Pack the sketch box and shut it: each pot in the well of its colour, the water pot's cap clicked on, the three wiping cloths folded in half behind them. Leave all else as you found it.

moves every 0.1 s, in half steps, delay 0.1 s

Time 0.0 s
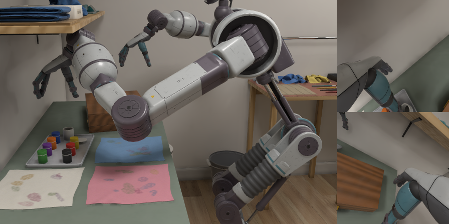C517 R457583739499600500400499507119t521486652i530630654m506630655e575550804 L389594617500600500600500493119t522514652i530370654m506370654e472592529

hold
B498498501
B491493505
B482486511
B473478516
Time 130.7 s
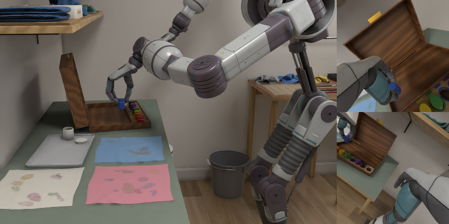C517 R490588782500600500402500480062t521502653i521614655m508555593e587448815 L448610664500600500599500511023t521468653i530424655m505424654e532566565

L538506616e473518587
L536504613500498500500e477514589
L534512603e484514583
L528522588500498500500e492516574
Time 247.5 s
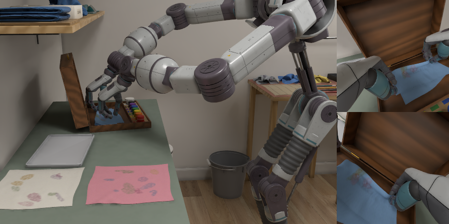C517 R411632702499600500405499469000t522552651i529571654m506568653e514526777 L438626654507594533597486520004t522454653i530430655m506430654e538568555

L500518514
L500516514
L500514512
L500512510
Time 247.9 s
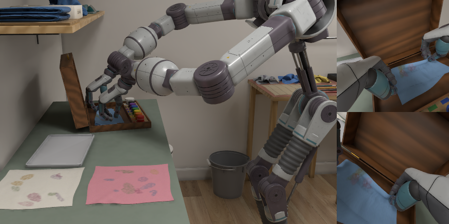C517 R411632702499600500405499469000t522552651i529571654m506568653e514526777 L438629657506594533597487520004t522454653i530430655m506430654e538570557

L501510506
L500504502
hold
hold
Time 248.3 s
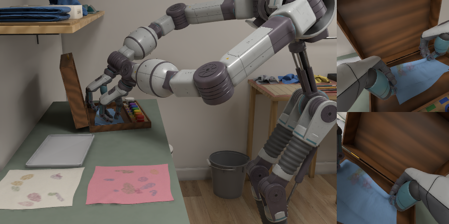C517 R411632702499600500405499469000t522552651i529571654m506568653e514526777 L438631658506594533597487520004t522454653i530430655m506430654e538571558

L500500500
L500502500
L500504500
L500508500
L500510500
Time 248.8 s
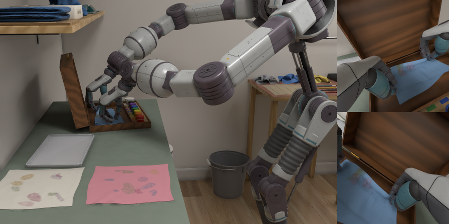C517 R411632702499600500405499469000t522552651i529571654m506568653e514526777 L438632658506594533597487520004t522454653i530430655m506430654e538571558

L500512500498502500500
L500512500
L500510500
L502510500
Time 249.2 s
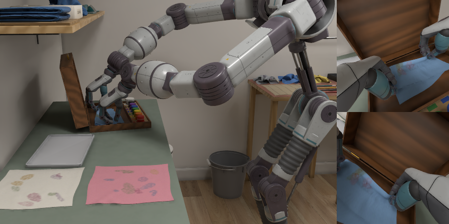C517 R411632702499600500405499469000t522552651i529571654m506568653e514526777 L438633658506594532597487519003t522454653i530430655m506431654e538572559

L500500500
hold
Lm499498502
hold
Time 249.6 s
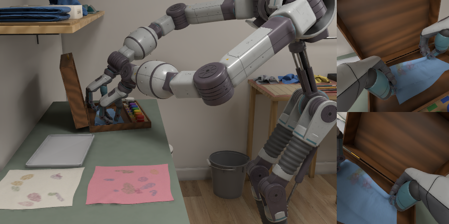C517 R411632702499600500405499469000t522552651i529571654m506568653e514526777 L438633658506594532597487519003t522454653i530430655m506431654e538572559

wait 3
L502504500
Lm500498501
hold
hold
L500506500
L502506500m500498501
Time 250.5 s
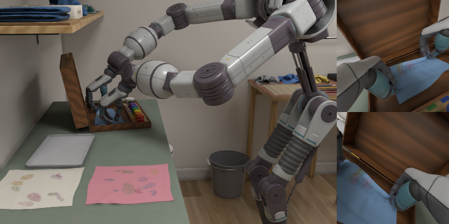C517 R411632702499600500405499469000t522552651i529571654m506568653e514526777 L438633658506594532597487519003t522454653i530430655m506430654e538572559

L506504501
L508504501
L510506504
L512504504m500498501
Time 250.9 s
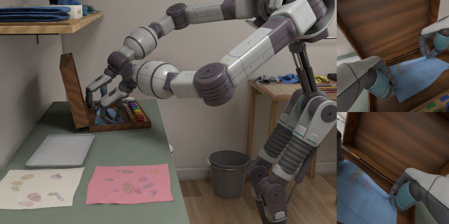C517 R411632702499600500405499469000t522552651i529571654m506568653e514526777 L439633658506594532597488519004t522454653i530430655m506430654e539572558

L512504504
L510504504
L510504504
L512504504
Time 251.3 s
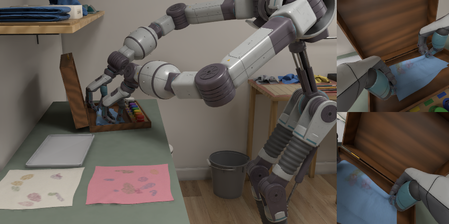C517 R411632702499600500405499469000t522552651i529571654m506568653e514526777 L441633659506594532597487519004t522454653i530430655m506430654e540573558

L512504504
L510504504
hold
hold
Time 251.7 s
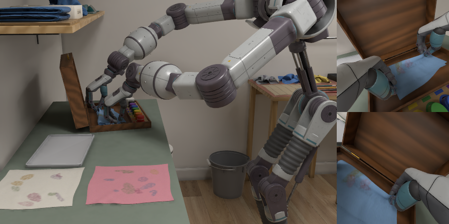C517 R411632702499600500405499469000t522552651i529571654m506568653e514526777 L443633659506594532597487519004t522454653i530430655m506430654e540573557

hold
L502504502502496498500
L504504503502488500500
L505504505500482500500
L507504507500478500500
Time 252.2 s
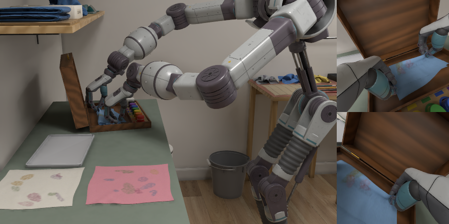C517 R411632702499600500405499469000t522552651i529571654m506568653e514526777 L443633659503594533596488526004t522454653i530430655m506430654e541574558

L509504508500478498500
L507504507500478500500
L507504507500478500500
L507504507500476500500
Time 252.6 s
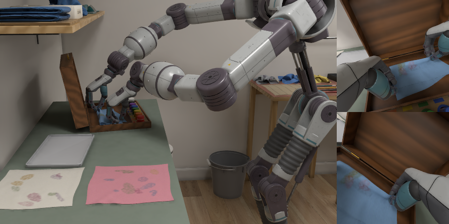C517 R411632702499600500405499469000t522552651i529571654m506568653e514526777 L444633660498594533591487540004t522454653i530430655m506429654e541578562

L507504507500476500500
L507504505500478500500
L505504505500478500500
L507504507500476498500
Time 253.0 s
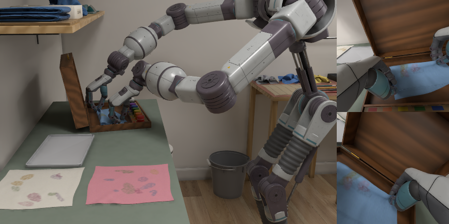C517 R411632702499600500405499469000t522552651i529571654m506568653e514526777 L445633661493594533583487554004t522454653i530430655m506429654e542581565

L507504507500476498500
L507506507500478500500m500499501
L505506505498478500500
L507504505500478500500
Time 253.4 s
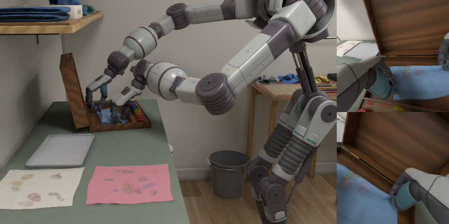C517 R411632702499600500405499469000t522552651i529571654m506568653e514526777 L446633662488594531573487567004t522454653i530430655m506430654e542584570

L505504505500476500500
L507506507500476500500
L507506507500478500500
L507506505500478500500
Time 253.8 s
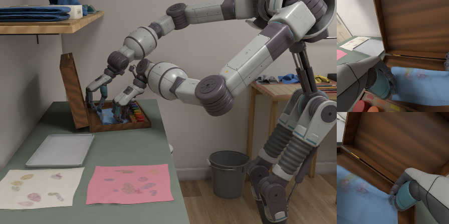C517 R411632702499600500405499469000t522552651i529571654m506568653e514526777 L447633663483594529562487577004t522454653i530430655m506430654e542586576

L505506505500476500500
L505506505498476498500
L505506505498478498500
L507506505500478500500m499498502
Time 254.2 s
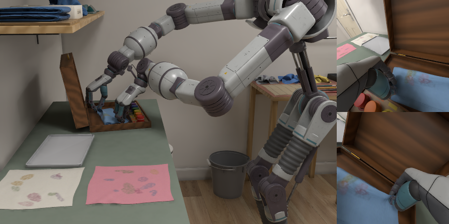C517 R411632702499600500405499469000t522552651i529571654m506568653e514526777 L447633663479594526549487586003t522454653i530430655m506430654e541588582

L507506505500478500500
Lm499497502
L502506502
hold
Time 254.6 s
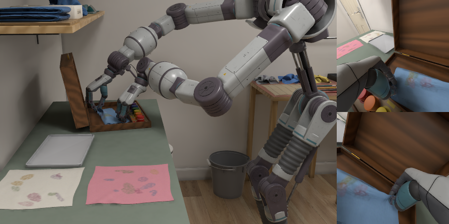C517 R411632702499600500405499469000t522552651i529571654m506568653e514526777 L448633664477594524540487591003t522454653i530430655m505431654e541590585

Lm500496502
hold
Lm500495502
hold
Lm500494502
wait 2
R502500500
R504500501
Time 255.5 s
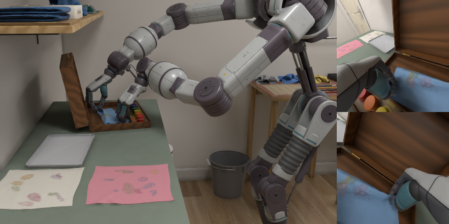C517 R411632702499600500405499469000t522552651i529571654m506568653e514526777 L448633664477594524540487591003t522454653i530430655m506431654e541590585

R510500502 Lm499494503
R514500500
R516502503
R516502503
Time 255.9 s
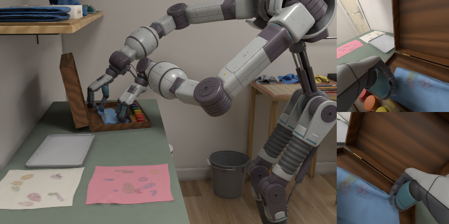C517 R413632702499600500405499469000t522552651i529571654m506568653e515526779 L448633664477594524540487591004t522454653i530430655m506430654e541590585

R518502503 Lm499494503
R516502503
R512502500
R506502499
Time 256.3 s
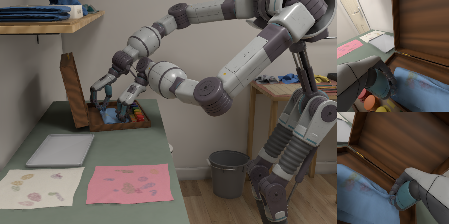C517 R417632702499600500405499469000t522552651i529571654m506568653e517526782 L448633664477594524540487591004t522454653i530430655m505430654e541590585

R502500500 Lm500494503
hold
Lm500493503
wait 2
Rt501511495i501491496m500500499
Rt500495500i501502500m500508501
Rt499484502i501510501m500513502
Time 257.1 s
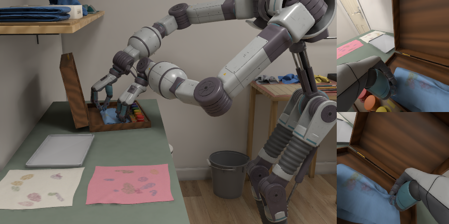C517 R417632703499600500405499469000t522552651i530571653m506568652e517526782 L448633664477594524540487591004t522454653i530430655m506430654e541590585

Rt499482502i500511501m500512502
Rt499487502
Ri500503500m500502500
Rt500499500
